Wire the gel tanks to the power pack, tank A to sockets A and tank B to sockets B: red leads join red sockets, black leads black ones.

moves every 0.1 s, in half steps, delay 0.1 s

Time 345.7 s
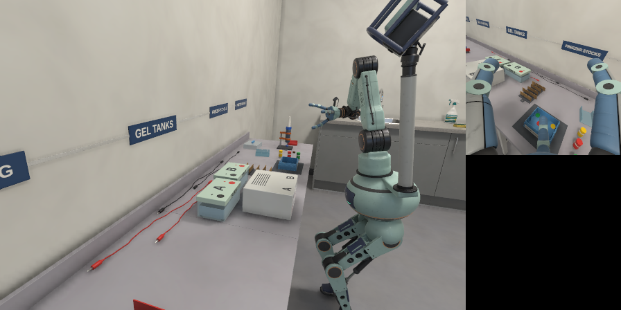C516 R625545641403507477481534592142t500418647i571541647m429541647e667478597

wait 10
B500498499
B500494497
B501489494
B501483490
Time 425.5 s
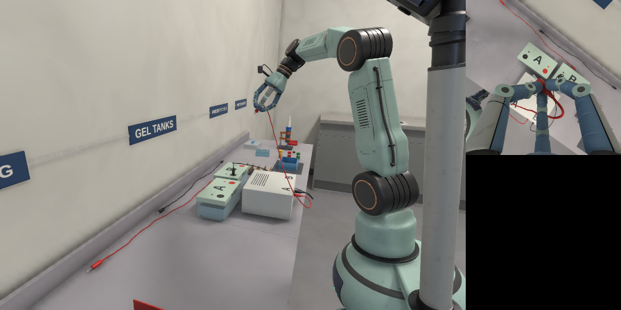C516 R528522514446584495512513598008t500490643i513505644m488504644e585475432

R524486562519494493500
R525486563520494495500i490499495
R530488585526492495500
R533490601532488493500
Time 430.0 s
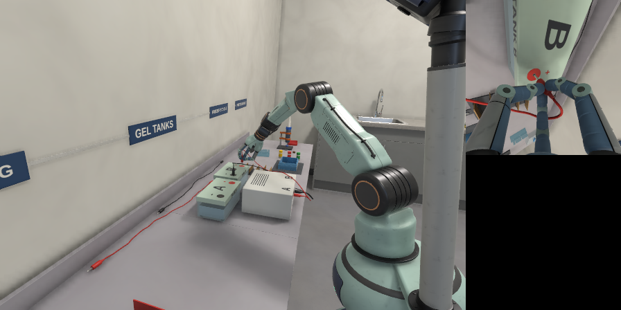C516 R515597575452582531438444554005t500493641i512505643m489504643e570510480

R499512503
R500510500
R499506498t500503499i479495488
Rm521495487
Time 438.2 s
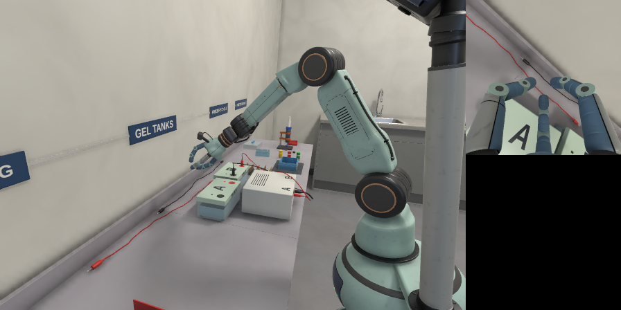C516 R460582490426566510513500599027t500478647i519511647m481511646e560487439

R437546399460518499500
R437546399457516498500
R438546401457516498500
R436548397456518496500
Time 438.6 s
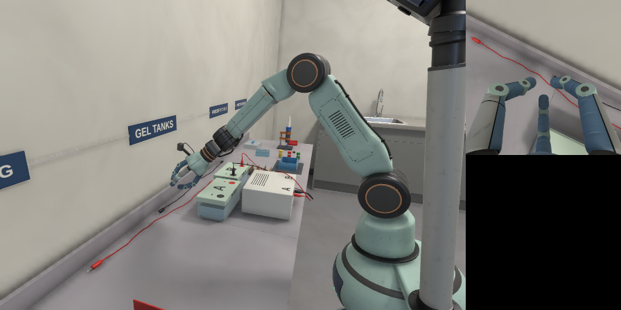C516 R446592467427569498527530591027t500478647i519511647m481511646e550492437

R436548397456518494500
R436548397455518493500
R437548399453520493500
R435548400452520491500
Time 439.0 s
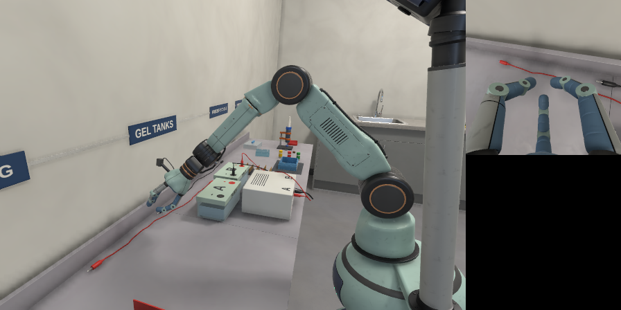C516 R434602447430570487539554575027t500478647i519511647m481511646e542499434

R436550402451520488500
R435552406452520485500
R438550416457518486500
R451542439466514489500
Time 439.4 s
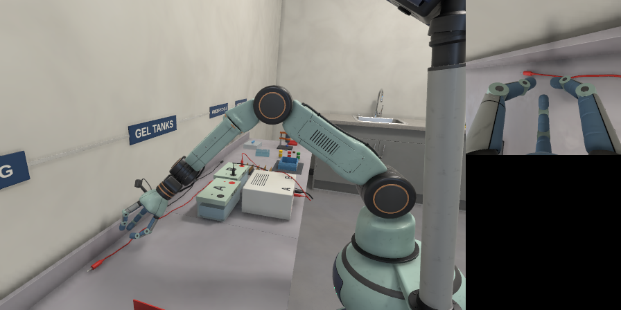C516 R418614423434569471556571542027t500478647i519511647m481511646e526515429

R464532460476510493500
R481516483489506498500
hold
hold
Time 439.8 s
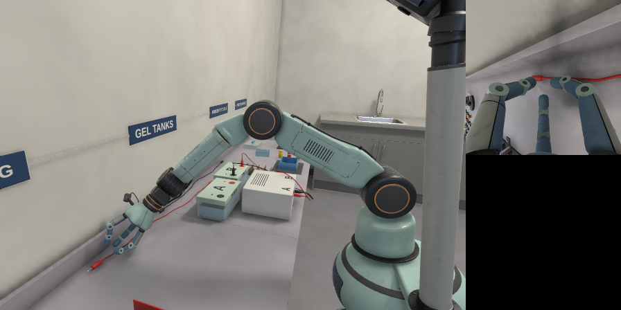C516 R413619417435568466561573531027t500478647i519511647m481511646e522522428

R501500502500500500500
R500500500
hold
R497502499
R487510492
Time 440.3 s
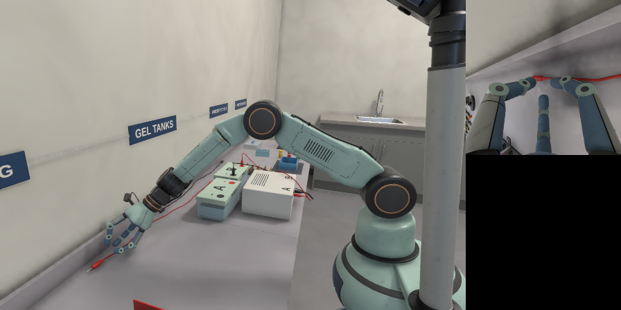C516 R414619418435568466561573531027t500478647i519511647m481511646e523522428

R474520486
R469528483
R469528485
R482522491
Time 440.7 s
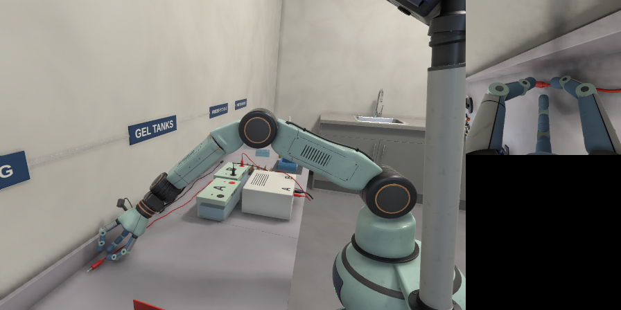C516 R407624414435568466561573531027t500478647i519511647m481511646e518530426

R497516497
R511508496
R525502491
R540502486i500502500m499501501
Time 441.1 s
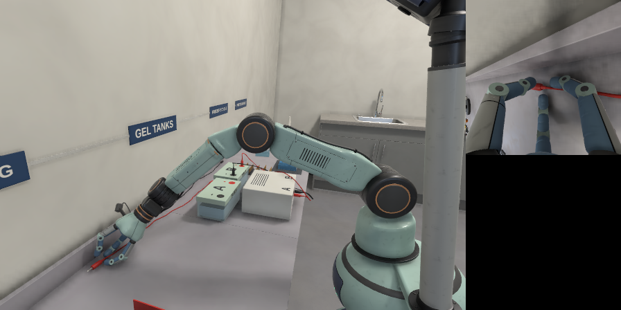C516 R408626413435568466560573531026t500478647i519510647m482510646e518531426

R549502483
R557502480
R558500479i501503500m498502501
R550500485
